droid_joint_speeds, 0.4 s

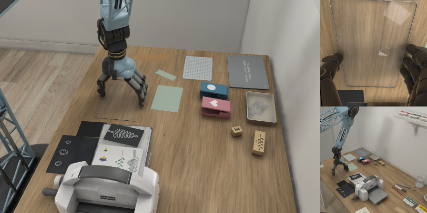R joints 0 67 25 126 65 -25 -53, 457 182 787, 0 0 -100, 100 0 0, 134, tips 0 -80 176, 30 76 178, 0 77 178, -30 78 178. Torso joints 690. Camera 735 -637 1557, -12 70 -70, 99 15 -1

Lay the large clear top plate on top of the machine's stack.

[0.00, 0.02, 0.00, -0.01, -0.02, -0.01, 0.01, 0.13, 0.000, 0.000, 0.000, 0.000, 0.006, 0.000, 0.000, 0.003, 0.000, 0.000, 0.003, -0.003, 0.000]
